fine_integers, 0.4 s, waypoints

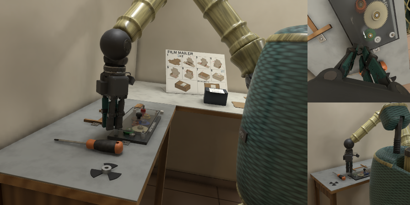R 572 -54 51, 0 -1 -100, -68 73 -1, 15. Base. Camera 405 589 293, 7 -97 -25, -99 -9 9
57238,-5416,5097,-11499,29234,-115,1521,0,0,0

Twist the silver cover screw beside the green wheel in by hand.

55986,-4932,4897,-23415,21100,-62,1534,0,2,0
